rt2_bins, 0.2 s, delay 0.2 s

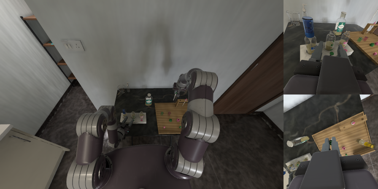R 559 -372 271, 33 -13 -93, -32 -95 2, 10. L 419 61 104, 85 -50 -19, -51 -86 0, 50. Base. Head -6 49. Camera 21 -9 888, 66 -7 -75, -10 -100 0

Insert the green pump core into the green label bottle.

0 121 164 128 127 128 146 255 128 128 128 128 128 128 120 128 128 128 128 128
